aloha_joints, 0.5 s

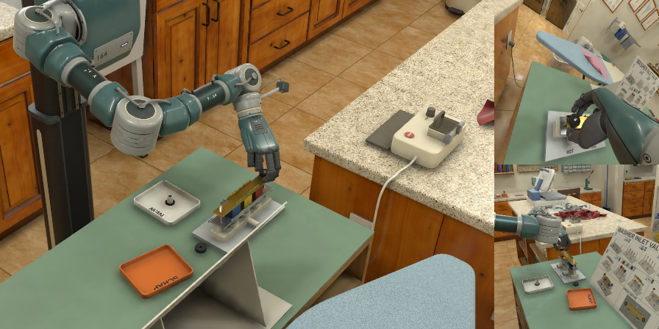R joints 76 10 -92 96 37 -105 112, 540 71 957, 8 -4 -100, 88 -48 9, 31, tips 15 24 124, 24 70 125, 6 69 125, -10 41 66, -21 39 60. Torso joints 746. Base. Camera 1312 -1154 2045, -45 67 -59, 81 59 5
[1.328, 0.167, -1.608, 1.679, 0.650, -1.827, 1.949, 0.32, 0.015, 0.024, 0.124, 0.024, 0.070, 0.125, 0.006, 0.069, 0.125, -0.010, 0.041, 0.066, -0.021, 0.039, 0.060, 0.746, 0.000, 0.000, 0.000]

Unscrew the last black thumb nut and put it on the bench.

[1.328, 0.167, -1.608, 1.680, 0.650, -1.827, 1.949, 0.05, 0.017, 0.048, 0.118, 0.023, 0.054, 0.122, 0.006, 0.054, 0.121, -0.010, 0.040, 0.063, -0.021, 0.040, 0.057, 0.746, 0.000, 0.000, 0.000]
